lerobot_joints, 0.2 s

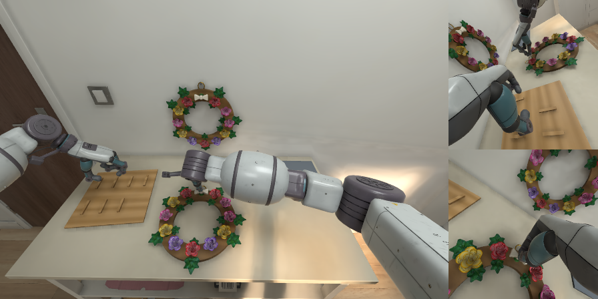R joints 84 20 -82 100 28 -85 79, 715 101 68, 0 0 -100, 100 -1 0, 0, tips 20 48 153, 25 62 154, 9 54 87. L joints 68 65 -45 87 104 -72 -60, 695 440 141, 0 0 -100, -35 94 0, 31, tips 24 -23 135, 24 -93 136, 8 -55 93. Torso joints 491. Base. Head 0 38. Camera 197 1 668, 79 0 -62, 0 -100 0
{"right_j1.pos": 84.2, "right_j2.pos": 20.1, "right_j3.pos": -82.0, "right_j4.pos": 99.6, "right_j5.pos": 28.1, "right_j6.pos": -84.5, "right_j7.pos": 78.9, "right_grip.pos": 0, "right_thumb_x.pos": 20.3, "right_thumb_y.pos": 48.3, "right_thumb_z.pos": 153.2, "right_index_x.pos": 25.5, "right_index_y.pos": 61.5, "right_index_z.pos": 154.2, "right_middle_x.pos": 8.6, "right_middle_y.pos": 54.5, "right_middle_z.pos": 86.5, "left_j1.pos": 67.6, "left_j2.pos": 64.5, "left_j3.pos": -45.3, "left_j4.pos": 86.5, "left_j5.pos": 103.7, "left_j6.pos": -72.1, "left_j7.pos": -59.6, "left_grip.pos": 26, "left_thumb_x.pos": 24.0, "left_thumb_y.pos": -23.0, "left_thumb_z.pos": 135.4, "left_index_x.pos": 24.3, "left_index_y.pos": -93.4, "left_index_z.pos": 136.3, "left_middle_x.pos": 8.0, "left_middle_y.pos": -54.7, "left_middle_z.pos": 93.1, "t1.pos": 490.6, "forward.pos": 0.0, "left.pos": 0.0, "turn_left.pos": 0.0, "pan.pos": 0.0, "tilt.pos": 38.1}

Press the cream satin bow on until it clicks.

{"right_j1.pos": 85.9, "right_j2.pos": 18.7, "right_j3.pos": -83.0, "right_j4.pos": 99.2, "right_j5.pos": 30.8, "right_j6.pos": -80.1, "right_j7.pos": 72.6, "right_grip.pos": 0, "right_thumb_x.pos": 22.7, "right_thumb_y.pos": 59.5, "right_thumb_z.pos": 149.5, "right_index_x.pos": 26.5, "right_index_y.pos": 54.5, "right_index_z.pos": 152.2, "right_middle_x.pos": 8.5, "right_middle_y.pos": 54.5, "right_middle_z.pos": 84.9, "left_j1.pos": 67.5, "left_j2.pos": 64.4, "left_j3.pos": -45.4, "left_j4.pos": 86.2, "left_j5.pos": 103.8, "left_j6.pos": -72.1, "left_j7.pos": -59.9, "left_grip.pos": 26, "left_thumb_x.pos": 23.9, "left_thumb_y.pos": -22.8, "left_thumb_z.pos": 135.4, "left_index_x.pos": 24.4, "left_index_y.pos": -93.4, "left_index_z.pos": 136.2, "left_middle_x.pos": 8.0, "left_middle_y.pos": -54.8, "left_middle_z.pos": 93.1, "t1.pos": 491.4, "forward.pos": -0.2, "left.pos": -0.1, "turn_left.pos": 0.0, "pan.pos": 0.0, "tilt.pos": 38.1}
